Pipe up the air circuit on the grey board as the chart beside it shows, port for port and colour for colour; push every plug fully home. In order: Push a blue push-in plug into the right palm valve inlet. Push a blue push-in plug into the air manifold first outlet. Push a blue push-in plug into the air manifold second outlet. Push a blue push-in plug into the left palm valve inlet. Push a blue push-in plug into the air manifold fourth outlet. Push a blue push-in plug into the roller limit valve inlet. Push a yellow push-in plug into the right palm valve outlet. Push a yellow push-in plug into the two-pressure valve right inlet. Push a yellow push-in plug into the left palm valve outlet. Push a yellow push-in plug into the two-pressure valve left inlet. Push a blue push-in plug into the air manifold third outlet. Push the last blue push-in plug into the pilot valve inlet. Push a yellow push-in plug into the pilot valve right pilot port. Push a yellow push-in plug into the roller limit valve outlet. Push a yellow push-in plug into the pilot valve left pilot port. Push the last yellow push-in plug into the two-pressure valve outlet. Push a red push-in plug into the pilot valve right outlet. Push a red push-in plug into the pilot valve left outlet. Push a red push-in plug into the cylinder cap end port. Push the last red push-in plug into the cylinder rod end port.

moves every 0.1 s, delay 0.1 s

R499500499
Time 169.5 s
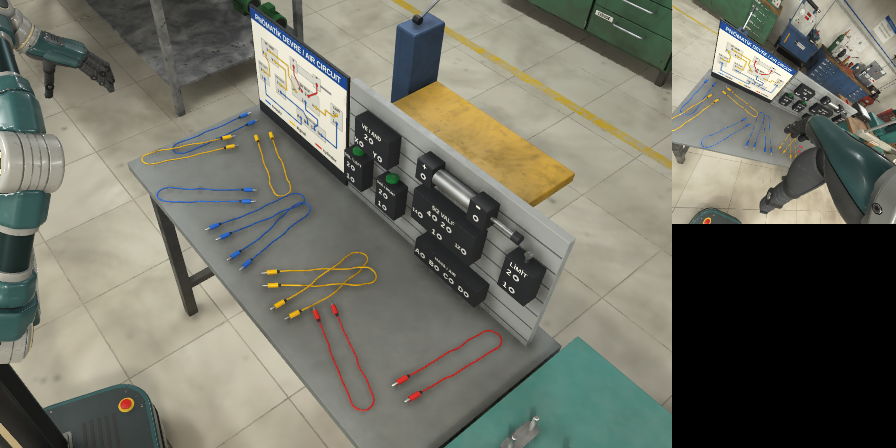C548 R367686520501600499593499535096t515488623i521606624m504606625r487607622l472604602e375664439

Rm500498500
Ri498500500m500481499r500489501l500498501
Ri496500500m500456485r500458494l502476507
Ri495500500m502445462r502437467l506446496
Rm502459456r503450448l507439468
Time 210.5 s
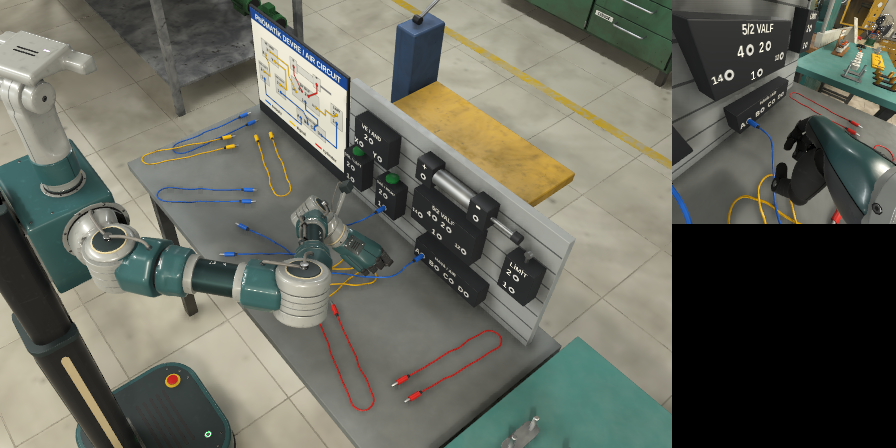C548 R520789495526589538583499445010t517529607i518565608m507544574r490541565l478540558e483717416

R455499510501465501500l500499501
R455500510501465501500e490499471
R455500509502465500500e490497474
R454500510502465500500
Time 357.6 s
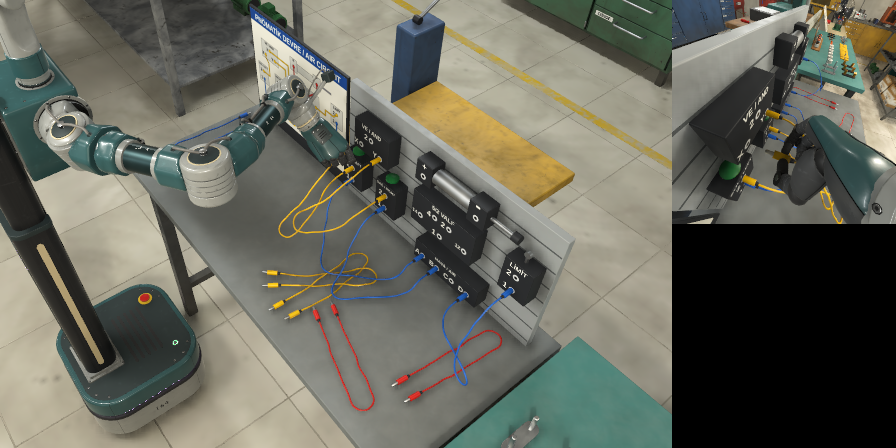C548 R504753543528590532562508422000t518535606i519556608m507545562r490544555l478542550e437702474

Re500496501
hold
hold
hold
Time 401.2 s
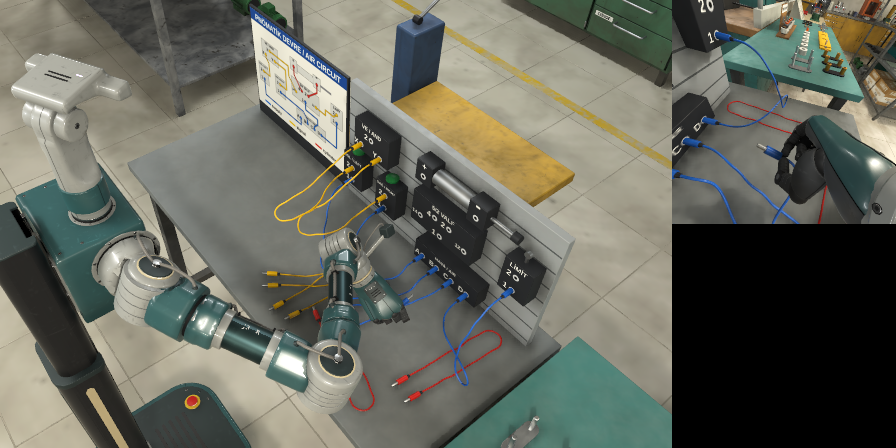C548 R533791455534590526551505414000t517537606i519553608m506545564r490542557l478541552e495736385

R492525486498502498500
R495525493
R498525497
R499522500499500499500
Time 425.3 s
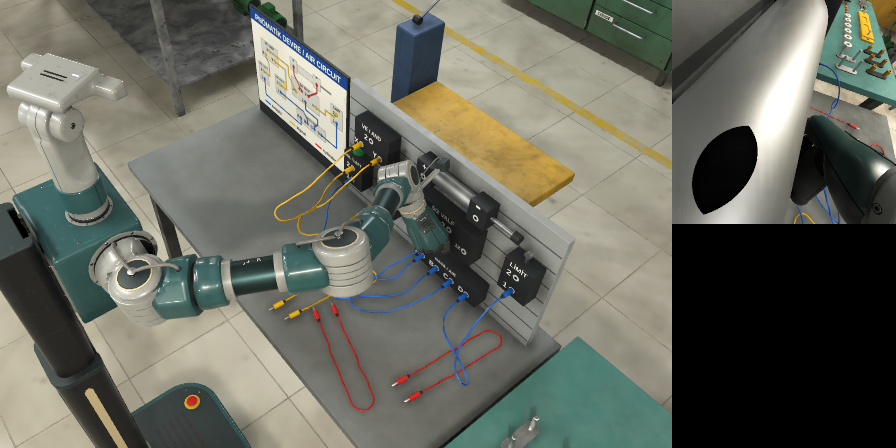C548 R556773493515591539554526420000t515537605i519557608m507545563r490543556l478542550e502704423

R502499502t503512494i503488493e499495501
R498499499t501500500i500499500e500495498
R498499499500500500500t500499500i500501500
Rt500498500i500501500
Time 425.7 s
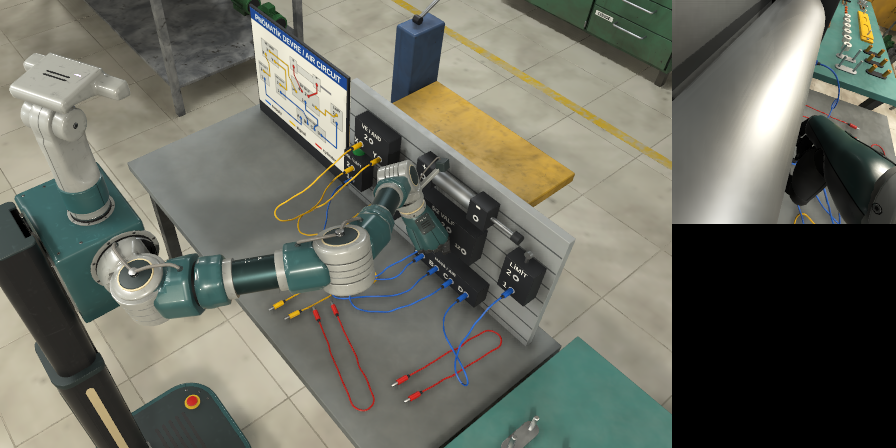C548 R556773493515591539554526420000t515536606i518557608m507545563r490543556l478542550e502702422

R497498499t500498500i500502500
R495496497t501497500i500502499
R494494495t501493502i499507499m500499504r500498503l500498503
R492491492t502495501m500499506r500497504l500499503
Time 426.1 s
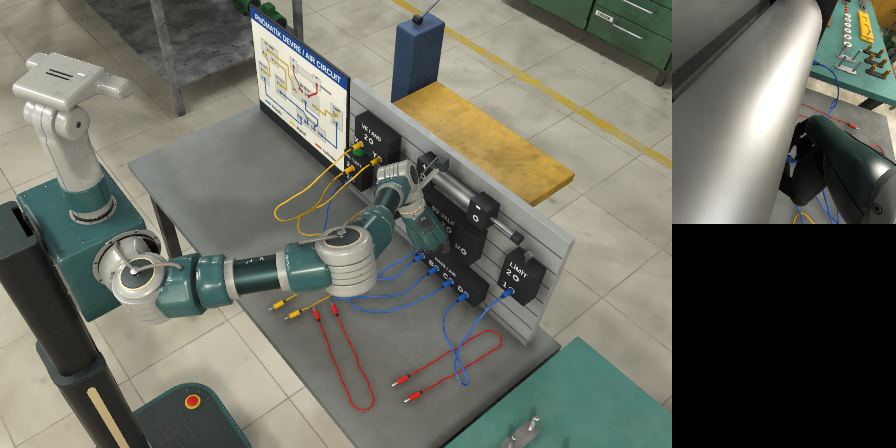C548 R555772493515591540554526420005t515533605i518560608m507545563r490543556l478542551e502702421

R487487487i499504500m500500506r500498506l501498506
R482484482500501500500m500500506l501499503
R475484478500504500500m500500505
R468487476500508500500m500499504r500500502l500500502
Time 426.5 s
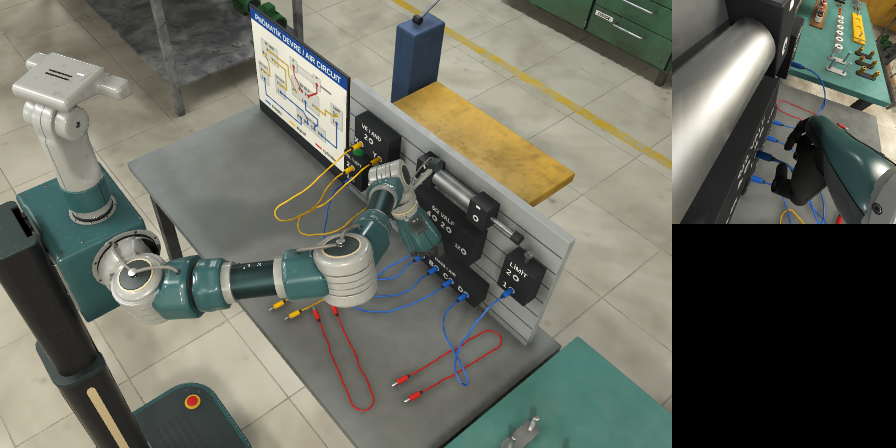C548 R550767486516591539553526419011t517529606i517565607m507544571r490540562l479540556e502699414

R459493477499515499500r500500502
R453499480498522499500r500500502
R448505483498529500500r500500502l500500502e500497506
R445509486498533500500
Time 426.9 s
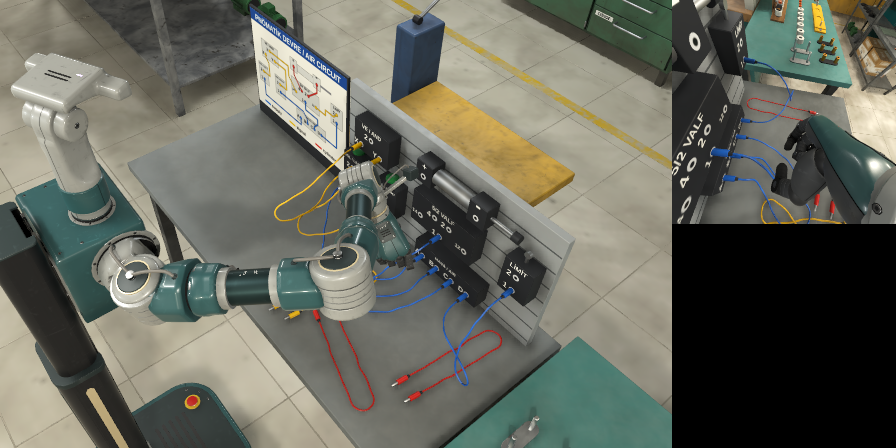C548 R533765476526590533532525408011t517529606i517565607m507543574r490540565l478540558e501696406

R443511486497536500500
R442512486497537500500
R444512487497537500500
R446513489497537501500e502510516
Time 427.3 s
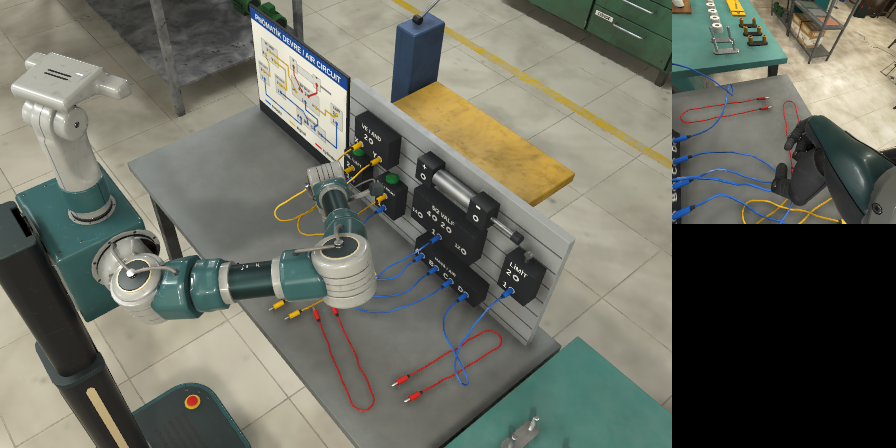C548 R511769470540591514483522404011t517529606i517565607m507543574r490540566l478540559e501697412

R451512493497537501500e501509517
R456511496497537502500
R463511501497537502500
R469510505498537502500
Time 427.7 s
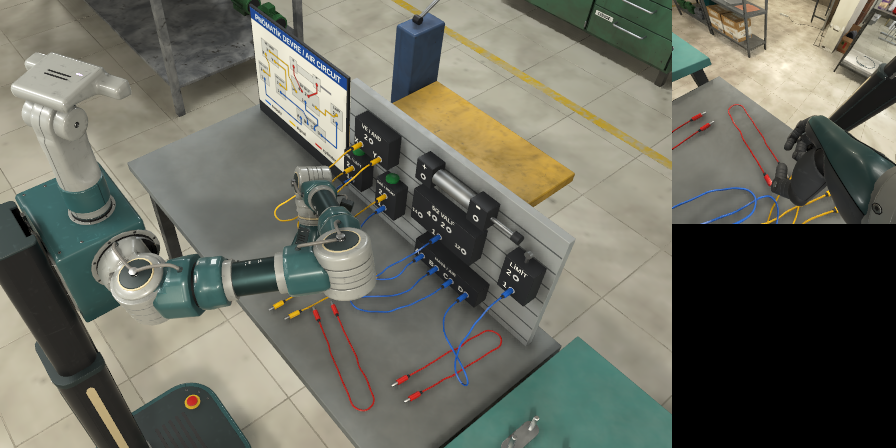C548 R490775466539591486432518429011t517529606i517565607m507543574r490540566l478540559e502702420

R472510507498537502500
R473510508498537503500
R474510508498537503500e501509496
R475510507499537503500
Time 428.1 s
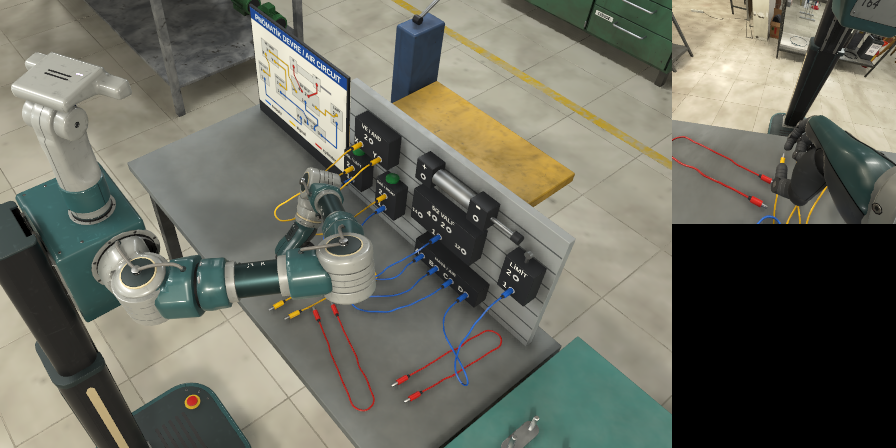C548 R480778468526591468407514466011t517529606i517565607m507543574r490540566l478540559e502706421

R475510507499537503500
R475510507500537503500
R477510508500537503500
R479510509500536503500
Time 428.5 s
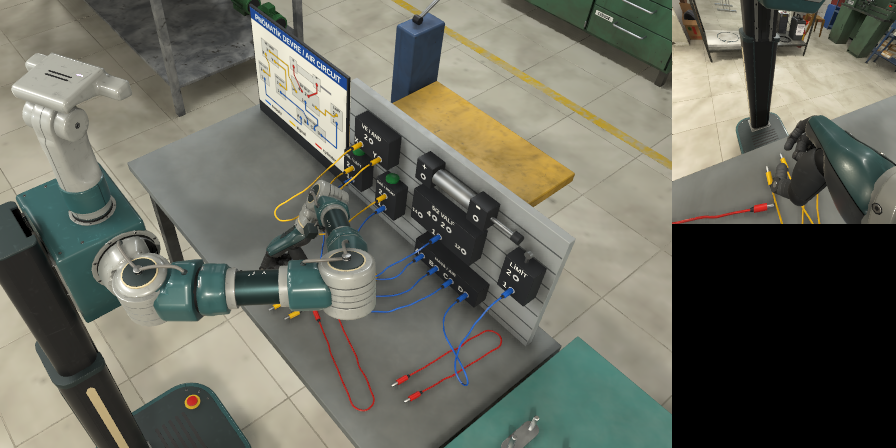C548 R469782470503591459402511518011t517529606i517565607m507543574r490540566l478540559e503710415

R484511512501536503500
R490512516501537503500
R496513520502537503500
R499514524502536502500
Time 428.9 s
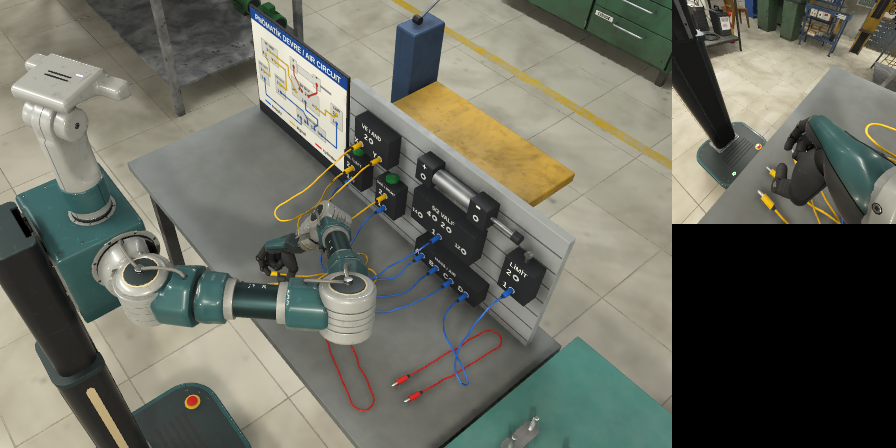C548 R463787476478591464424507565011t517529606i517565607m507543574r490540566l478540559e503714406

R501514525502536502500
R502514526503537502500e498502490
R502515524503536502500
R501516523503534501500
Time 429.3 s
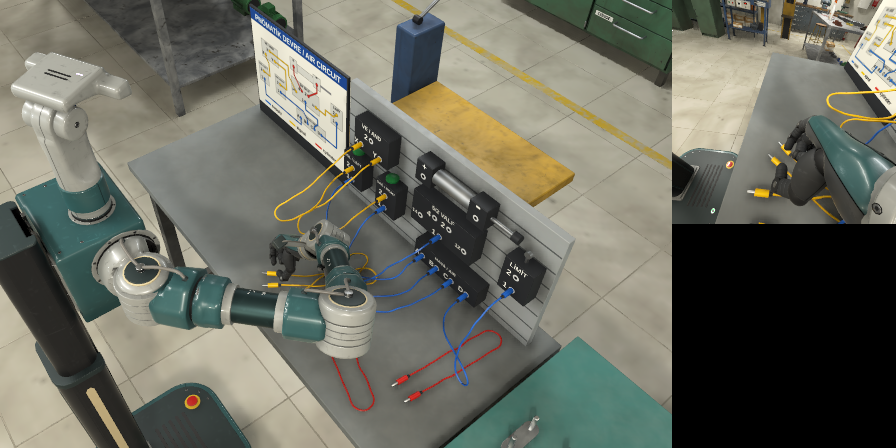C548 R463793487461590483466503594011t517529606i517565607m507543574r490540566l478540559e502716400

R499519520503528501500
R498520516503521500500
R499522511502515499500
R501522507501510498500
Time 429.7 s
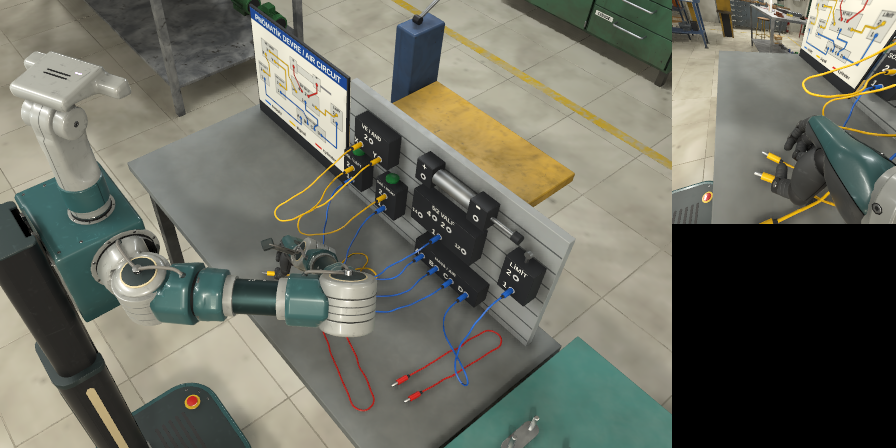C548 R463801495456590501503500600011t517529606i517565607m507543574r490540566l478540559e503711406

R499520502500505499500
R499515500
R499508500
R498503500500500500500
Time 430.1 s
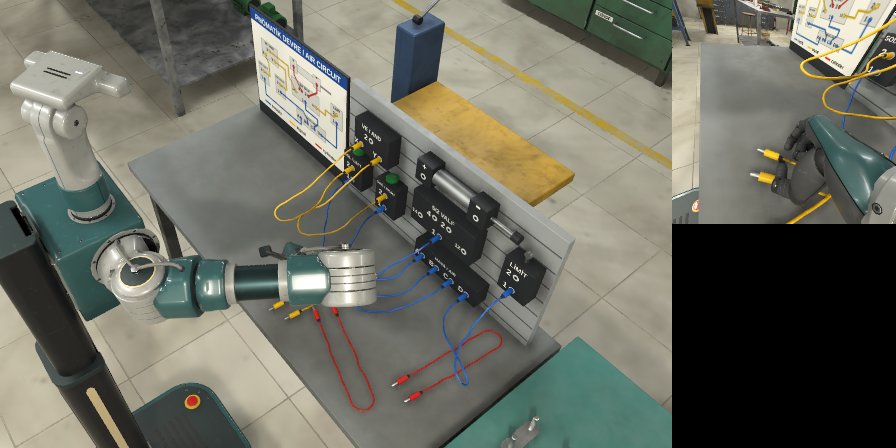C548 R463808496457590505509499600011t517529606i517565607m507543574r490540566l478540559e503708416

hold
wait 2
R498500501
R497500502
R496501502
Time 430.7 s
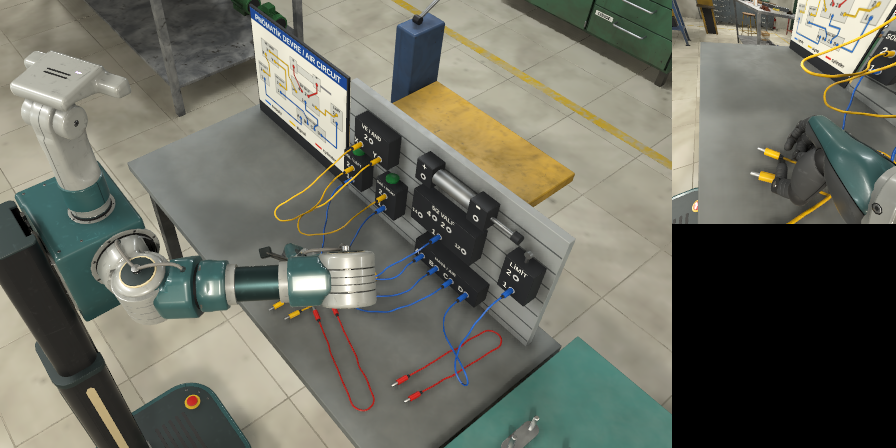C548 R463809496457590505509499600011t517529606i517565607m507543574r490540566l478540559e503708417

R495501503
R494501503e500501504
R493501503e500501504
R493502503e500502504
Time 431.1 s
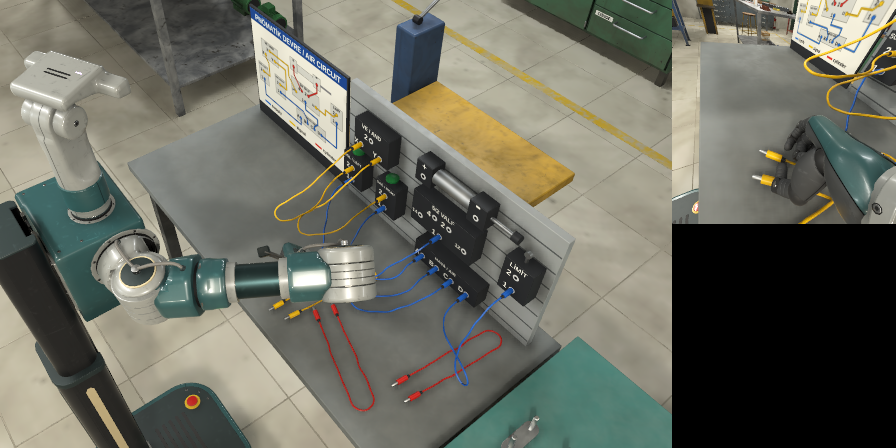C548 R462809497457590505509499600011t517529606i517565607m507543574r490540566l478540559e503708419

R494502504e500501505
R495503503e500503504
R495502503e500503503
R496503503e500506502
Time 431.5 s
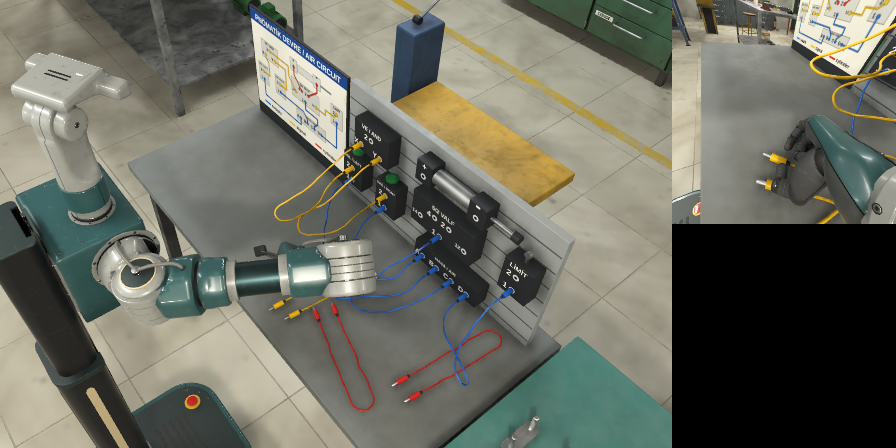C548 R460810499457590505509499600011t517529606i517565607m507543574r490540566l478540559e502708422

R497503503e500505502
R499501504e500505501
R500501505e500504501
R500500506e500503502
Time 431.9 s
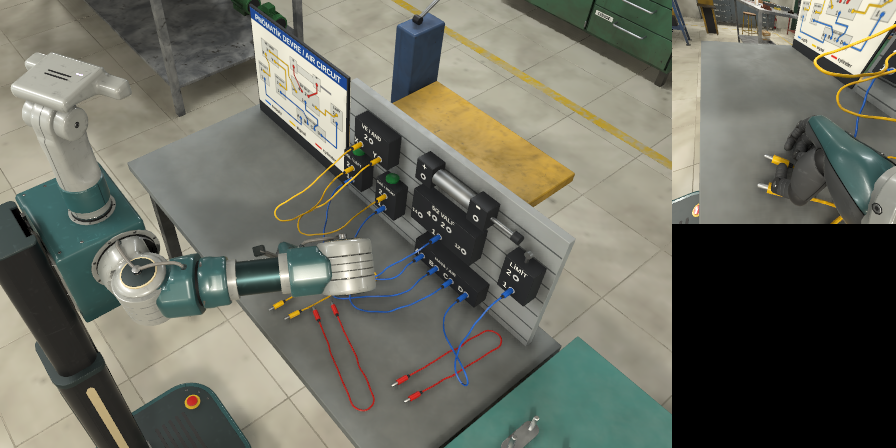C548 R459812500456590504509500600011t517529606i517565607m507543574r490540566l478540559e502709424

R499500506e500505501
R499501506e500506501
R499503505e500505502
R499503504e500505502
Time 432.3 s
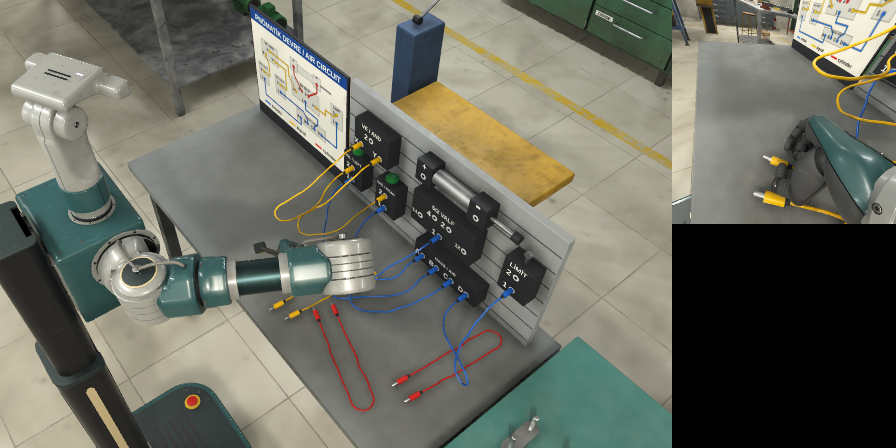C548 R459812502456590505509499600011t517529606i517565607m507543574r490540566l478540559e502711425

R499504503
R499505501
R499506500e501508498
R499506500e501507498
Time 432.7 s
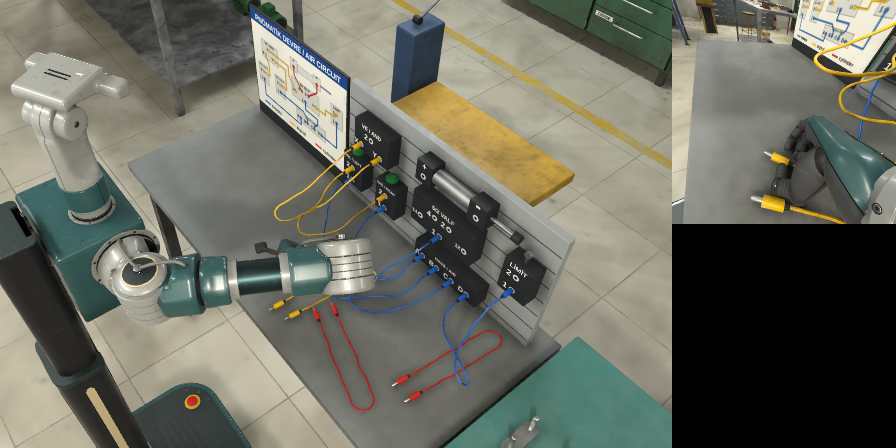C548 R460814504456590504509499600011t517529606i517565607m507543574r490540566l478540559e502713426

R498499500
hold
hold
hold
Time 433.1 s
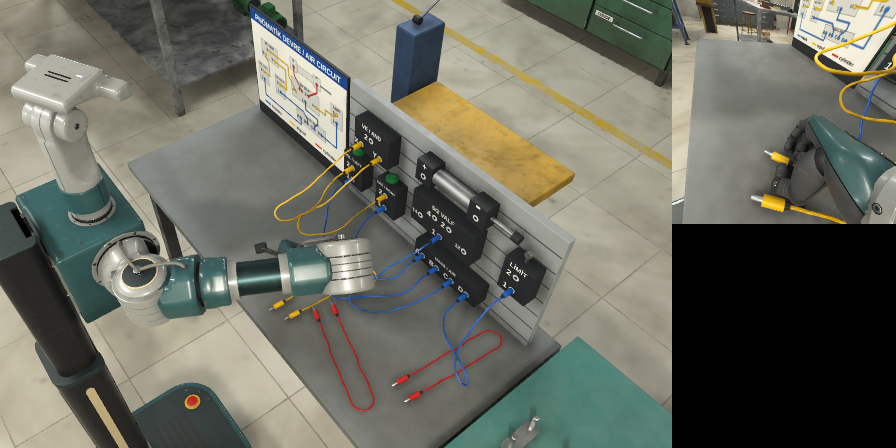C548 R460814504457590504509500600011t517529606i517565607m507543574r490540566l478540559e502712426

hold
hold
hold
hold
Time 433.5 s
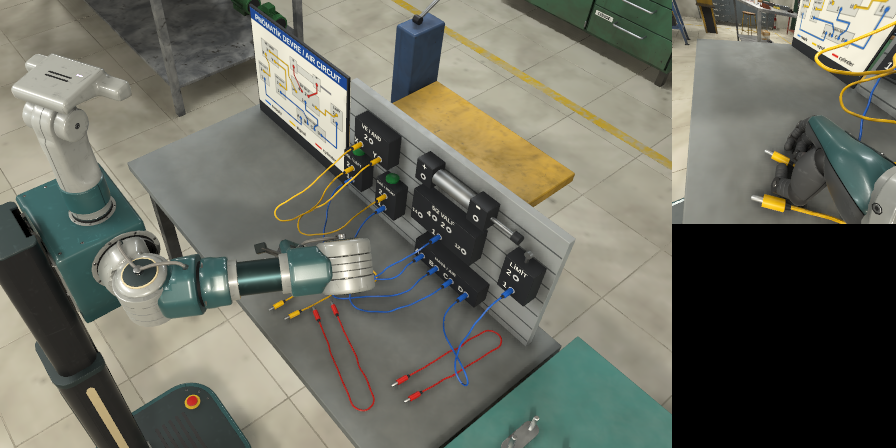C548 R460814504457590505509499600011t517529606i517565607m507543574r490540566l478540559e502712426

Rt500505500i500495500
R499500500499500500500
hold
Ri500495500
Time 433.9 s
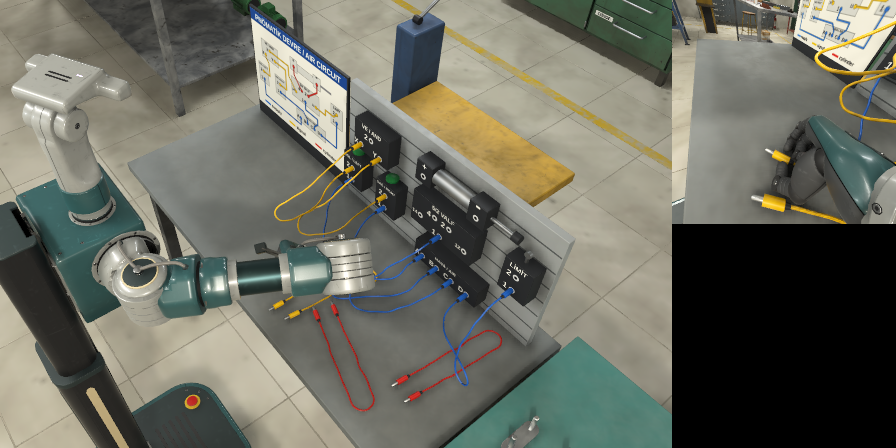C548 R459814503456590504509500600006t517532606i518562608m507543574r490540566l478540559e502712427

Rt500501500
Rt500501500i501495500
R499501500t500499499i500499499
R498504500t501502498i501497498m500500499r500500499l501500499
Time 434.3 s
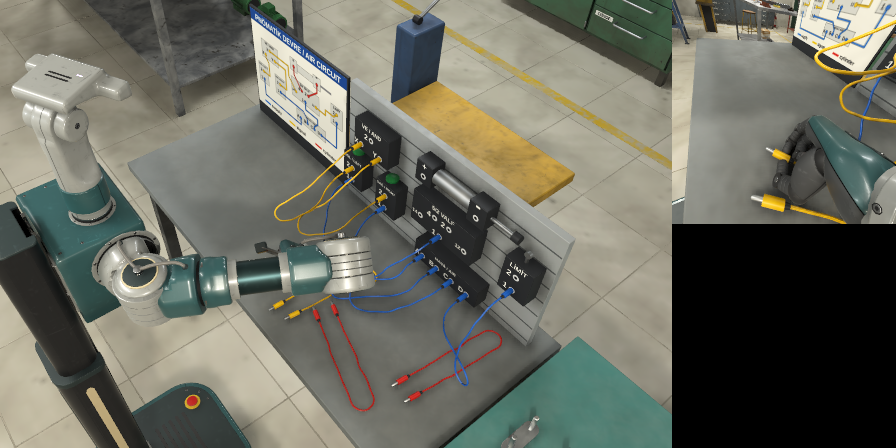C548 R460814504456590504509500600002t517534606i518558608m507543574r490540566l478540559e502712427

R498505500t501505497i501496497m500500497r500500497l501500497
Rt501506498i501495498
Rt500505498m500500497r500500497
Rt500506498i501494498m500500497r500500497l500500498
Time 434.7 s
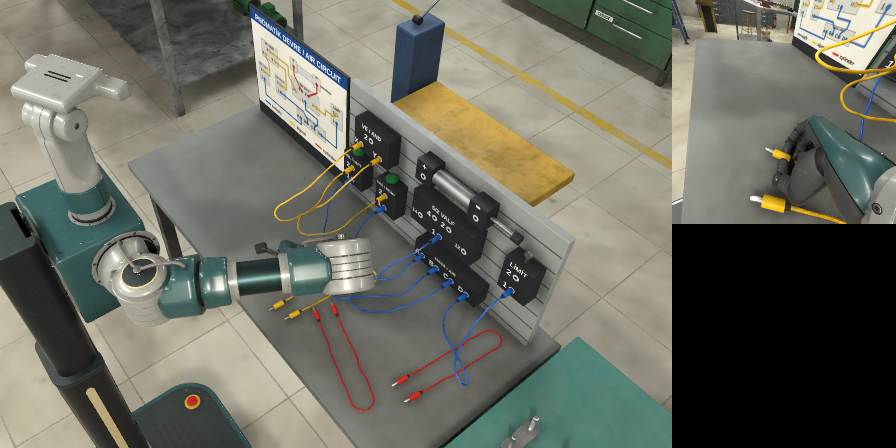C548 R460814504456590504509500600000t519535605i519557606m507543571r490540563l479540557e502713427

Rm500500497l500500498
Rt501511495i502489495m500500497r500500497l500501498
Rt501517491i503484491m500500497r500500497l500501498
R499503499i501483490m500500497l500501498e501505497
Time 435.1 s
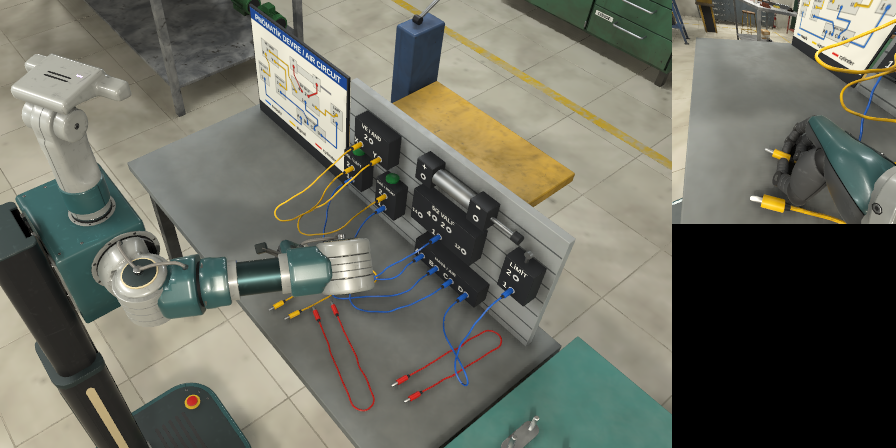C548 R460814504457590504509500600000t519535605i521557607m507543568r490540560l479540554e502713427

Rt501518491i500482488m500500497r500501498l500501498e501506496
Rm500501498l500501498e501506496
R500504499499501500500m500501498
Rt503518490m500501499r499501499e501504499
